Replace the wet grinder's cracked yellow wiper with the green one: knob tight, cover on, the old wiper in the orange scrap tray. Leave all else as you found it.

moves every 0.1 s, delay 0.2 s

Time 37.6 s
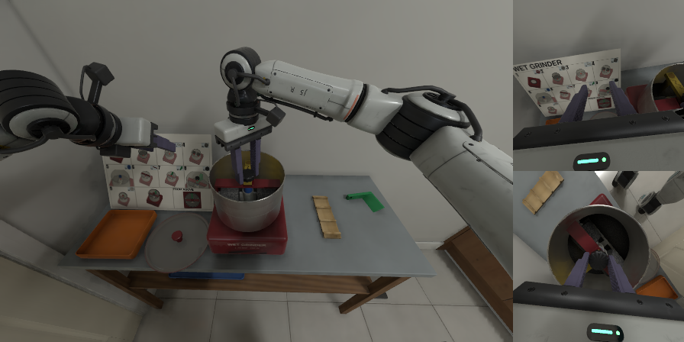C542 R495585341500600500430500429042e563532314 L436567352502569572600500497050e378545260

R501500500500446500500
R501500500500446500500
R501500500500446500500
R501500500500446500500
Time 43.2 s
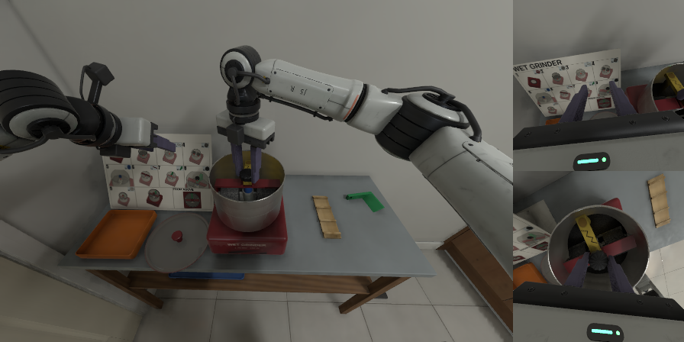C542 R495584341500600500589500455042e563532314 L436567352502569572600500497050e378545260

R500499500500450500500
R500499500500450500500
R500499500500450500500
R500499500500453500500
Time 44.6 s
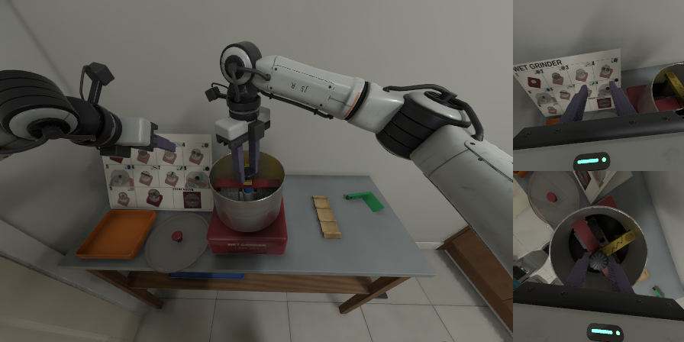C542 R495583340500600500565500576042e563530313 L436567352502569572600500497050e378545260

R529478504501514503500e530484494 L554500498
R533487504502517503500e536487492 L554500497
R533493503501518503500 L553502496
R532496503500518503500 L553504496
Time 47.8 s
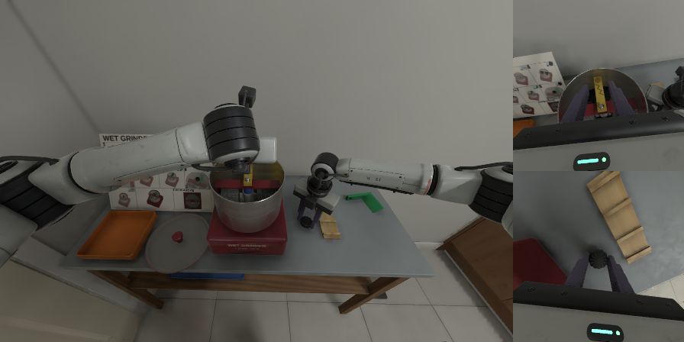C542 R547642340500600500576500435042e606554298 L495575349502569572600500497046e421547292

R499507500 L499530512500498500500
R499508500500500500520 L499523513
R499508500500500501500 L501517514
L501511511
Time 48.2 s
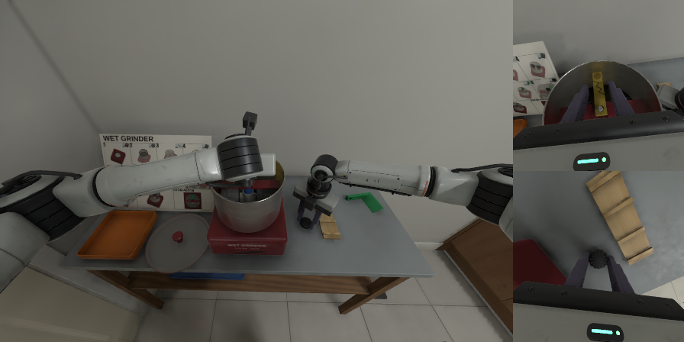C542 R547643341500600500576500435042e605555299 L495589354500570572600500501046e422553291

L500505505
hold
R500500500
L500499499500500500463
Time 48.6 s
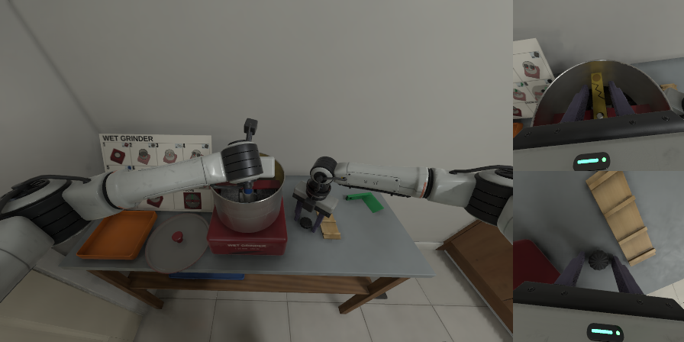C542 R547645340500600500576500435062e605555298 L495592357500570572600500501046e423555290

L500500500
hold
hold
hold
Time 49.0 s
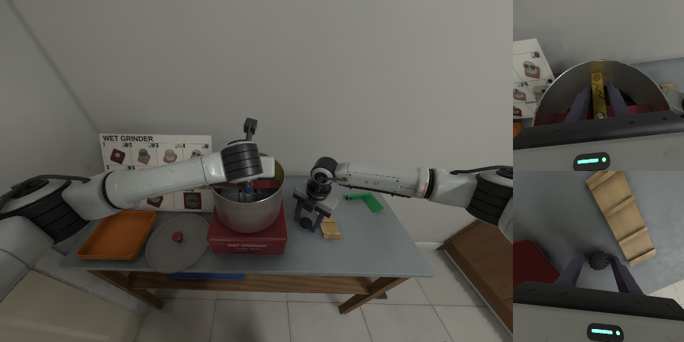C542 R547645340499600500576500435062e605555298 L495592357500570572600500500038e423555291

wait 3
R500493500
R500480500
R505473503501502499500 L500495500
R515476509502505496500 L500487500
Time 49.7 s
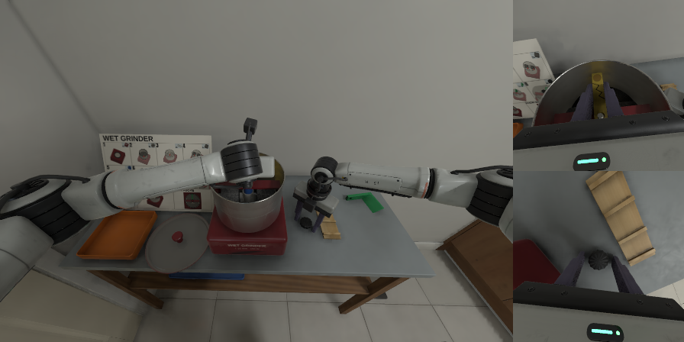C542 R547645340499600500576500435062e606555298 L495592357500570572600500500023e423555291

R525483517502508494482 L500479499
R534491523504511492500 L500475498
R539497525505513491500 L500467497
R540498525505514491500 L501457494
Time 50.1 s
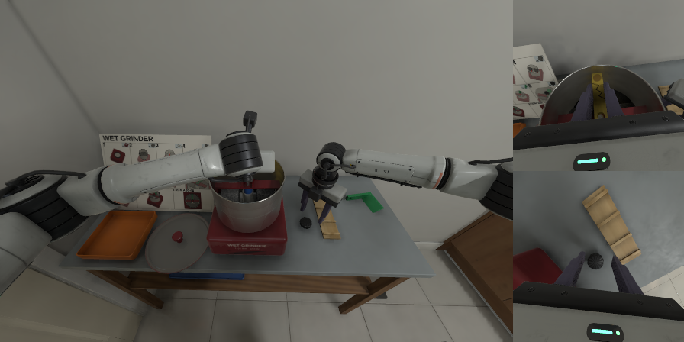C542 R553634345504600503571499430062e608550298 L495587357500570572600500500023e423552291

R539497524505514490500e498493503 L500449493
R537497523505513490500 L499447495
R536497522506513491500 L488454498500497498500
R535498520506513491500 L471468499500493493500
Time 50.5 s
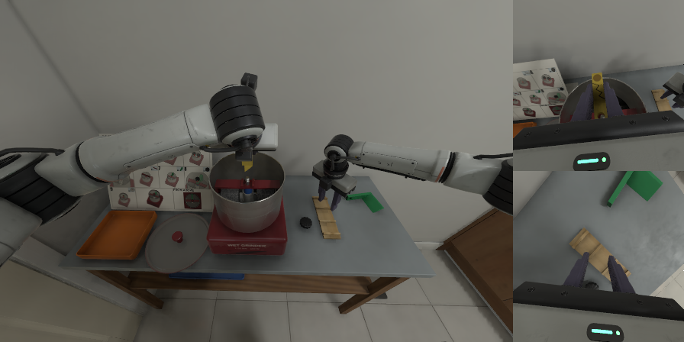C542 R571632356519598507554495416044e608548298 L495568355500570572600500500023e424543293

R533498519505513490500 L457483499501491489500
R530497519505513490500 L449496499501489488500
R529497518506513490500 L448506499500488488500
R530497516506514490500 L449512500499487488500
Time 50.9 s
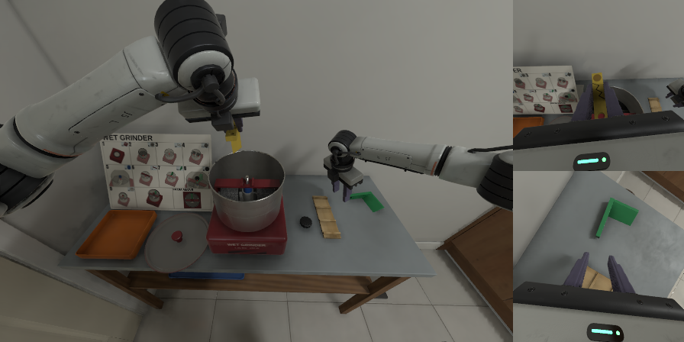C542 R586630365535593509535496406044e605547300 L483553354501569572599490509023e416537290

R522498512504511493500 L450516500499487487500
R509499506 L451521499500487487500
L453525498500487487500
L455527497499486487500e469519467
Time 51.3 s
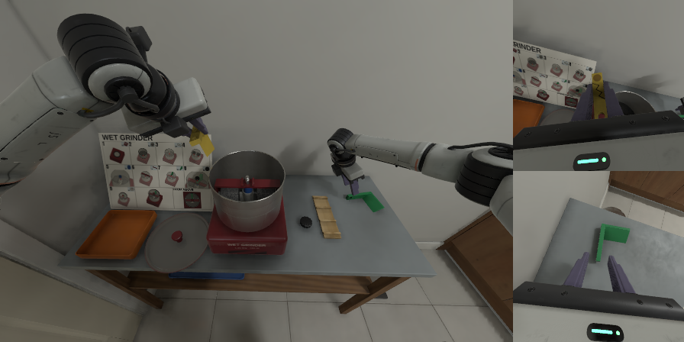C542 R598629371548588508517499401044e599548303 L463556353500569572593473525023e398546281

L457530497499486488500
L458533496500487488500
L459534494500487488500
L460534493500487488500
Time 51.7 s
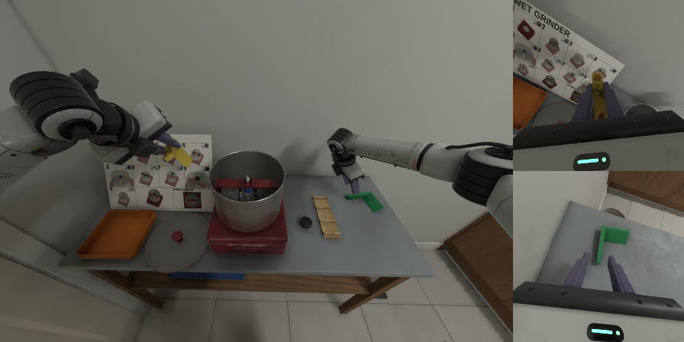C542 R599629372549587508515500401044e599548303 L442567352500570572578456543023e385556266

L461534491500487488500
L461534489500487488500
L461534487501486487500
L461534486501486487500
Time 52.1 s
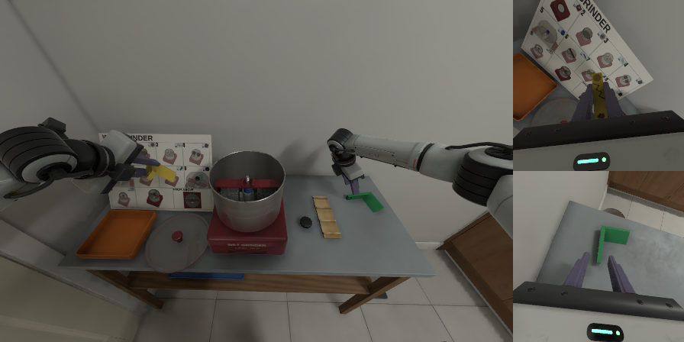C542 R599629372549587508516500401044e599548303 L422585349499570572556441559023e375562248

L461532485501487488500e487487460
L460531483501487488500
L461530481501487488500
L461528479502486487500
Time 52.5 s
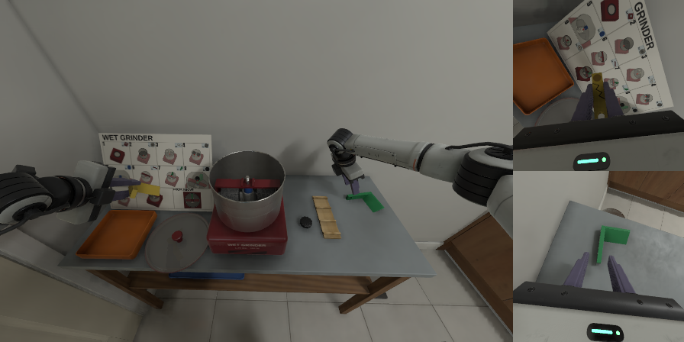C542 R599629372549587508516500401044e599548303 L404600343497569572530431566023e369560229

L463528479502487488500
L468530482501490490500
L479532488501493493500
R500500500 L490534494
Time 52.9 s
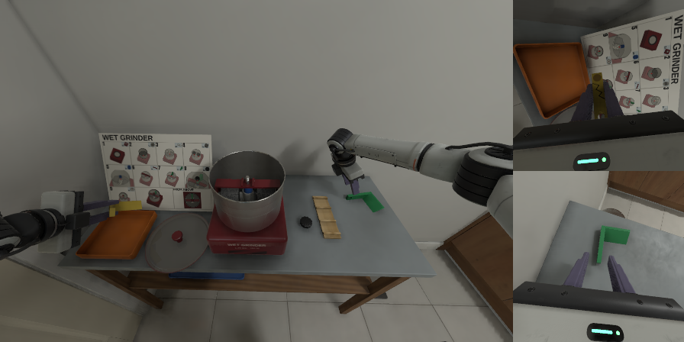C542 R599629372549587508516500401044e599548303 L387613334496567574502426568023e366550215

L498527498
L500513499
hold
hold
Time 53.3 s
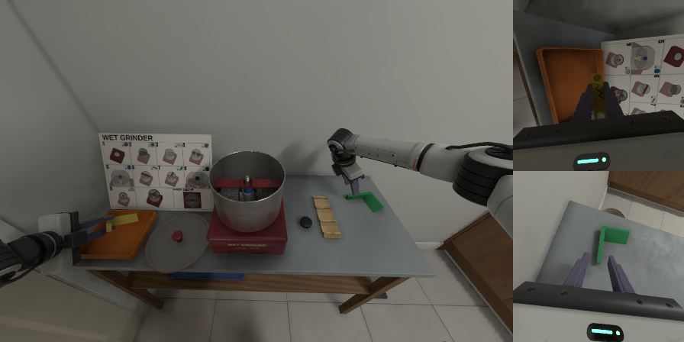C542 R599629372549587508516500401044e599548303 L381627330495567574493426567023e366552213

hold
R508514499500500499488 L498510502
R515526499 L497520503
R515526499 L498518502
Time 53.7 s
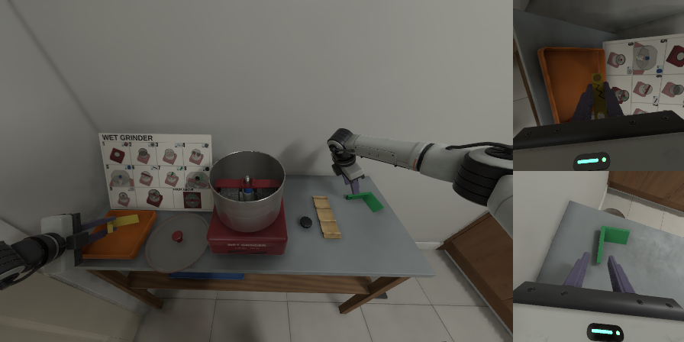C542 R599630372549587508516500401044e599548303 L381628330495567574493426567023e366553213

R511519500 L499509500500500500511
R509515501501500500500 L500503500
R507513501
R504508501
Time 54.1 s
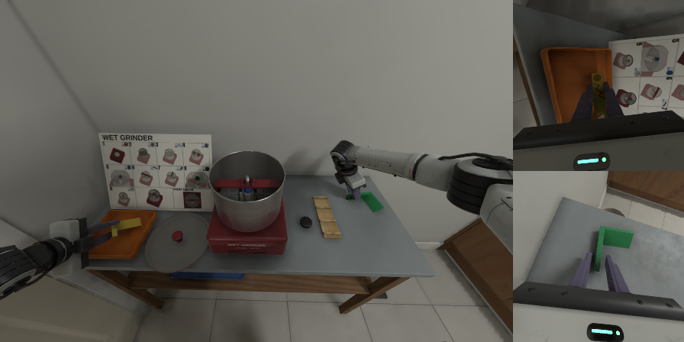C542 R605640372550587507515500401032e599553303 L380634331496567574493426567023e367558214

L500500500
hold
R500500500500500500468
hold
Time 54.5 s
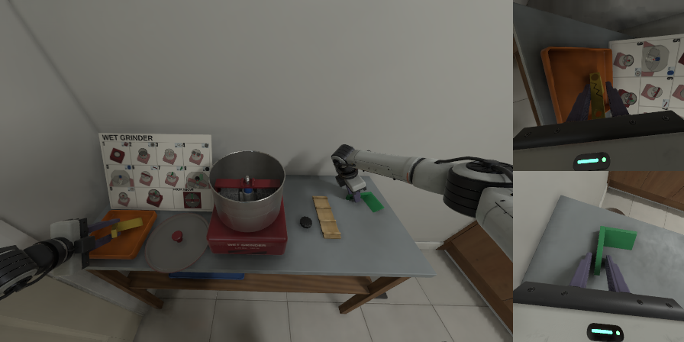C542 R607643372550586508515500401032e598555303 L381635331496567574493426567034e367558214

hold
hold
hold
hold
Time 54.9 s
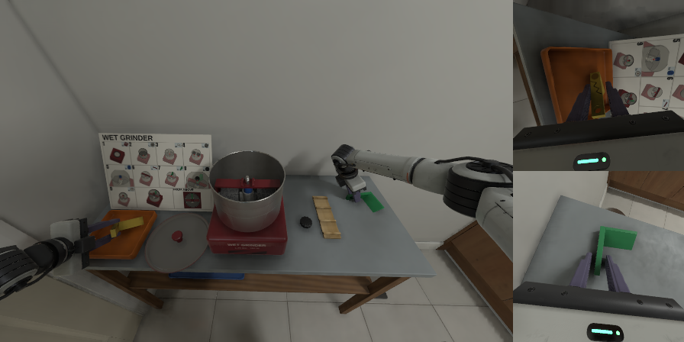C542 R607643372550586508515500401021e598555303 L380635331496567574493426567034e367558214

L500501500499499500524
L498504503493499499500
L498506505485500499500e501503521
L500505502482500499500e501502523
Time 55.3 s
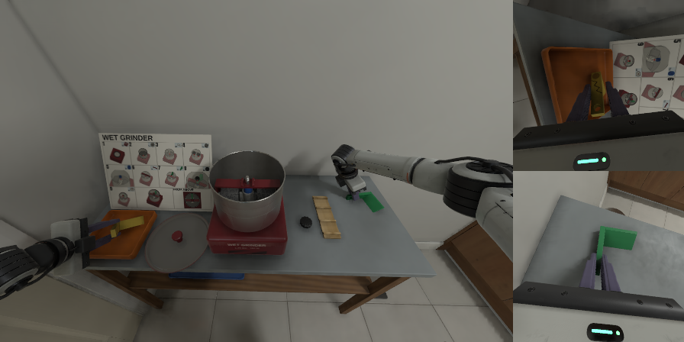C542 R607643372550586508515500401011e598555303 L380635331495568574493426567034e368558215

R500497500 L502504497482500499500e503506521
R500485499 L502505493482500499500
R499473500 L501501492483500499500
R490467499501496502500 L501485491490501499500
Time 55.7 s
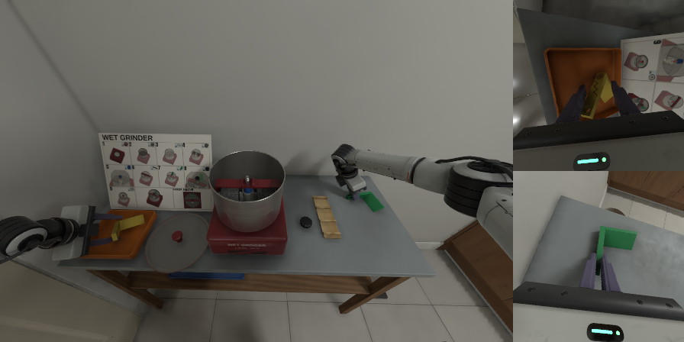C542 R606643372550586508515500401011e598555303 L380637331496584555491445583058e368560224

R479467498503492504500 L503467493
R470467496504489505500 L512460497500503500500
R463469496505486506500 L523463503501507500500
R460468497506485507500 L532468508502510501500
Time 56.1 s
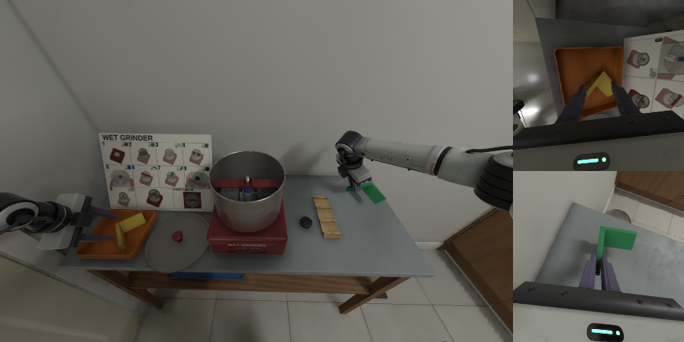C542 R602630372546588514522504402011e605548300 L381630328498591541492459591058e368559227

R460466496506485508500 L539470511503512501477
R461464496506485508500 L541470512504514501500
R462463496507485507500 L542471512505514501500
R462462496507485507500 L542471511505514500500
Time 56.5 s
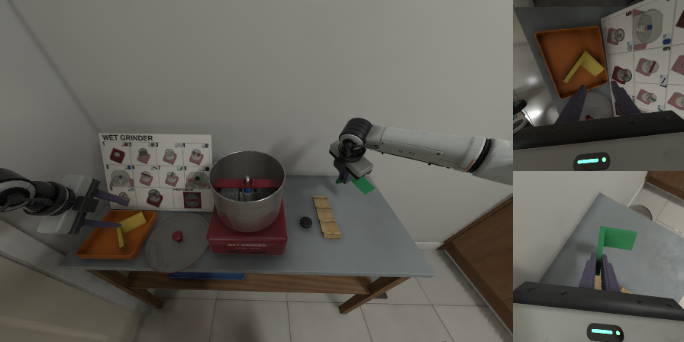C542 R585615370532590531542516411011e613542294 L395615331503590544505456590058e368557230

R462462495507485507500 L542470511506514500500
R462462495507485507500 L542470511507515501500e505499518
R462461494507485507500 L542471510507515501500
R461462493507485507500 L542470510507515501500
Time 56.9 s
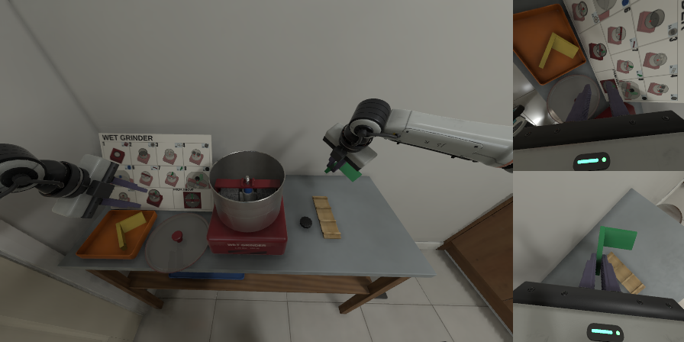C542 R565596367511587548561532427011e618537290 L416600337513586550527448581035e371559238

R460464491507485507500e504490495 L543470509507515501500
R459466490507485507500 L542470509507515501500
R458468488507485507500 L542469509508516501500
R457470487506484508500 L542469508508516501500
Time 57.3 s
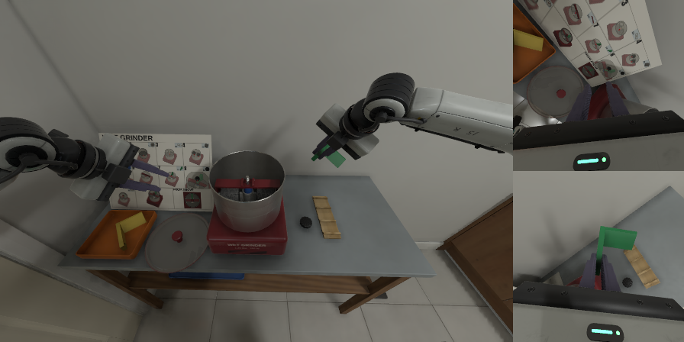C542 R548579364489581557571547447011e620533288 L435587341524580555546441567035e374559248

R456472486506484508500 L542470508508515501500
R455475485506485508500 L543470508508515501500
R454478483506485508500 L543469507508515501500
R452481481506485508500 L542469507508515501500
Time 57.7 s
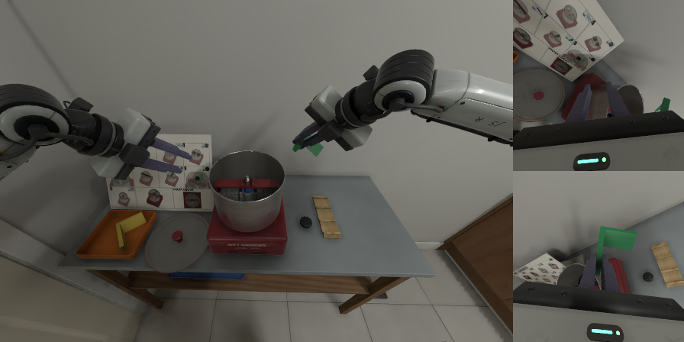C542 R531567358469574560575558467011e619531288 L451574344534575557560436549035e380558259

R451484479505484509500e493499507 L542470507508515501500
R450486479505484509500e491500508 L542470507508515501500e519487522
R454489479504486509500e490503510 L542469507508514501500
R472494487503491506500 L542469507507513501500
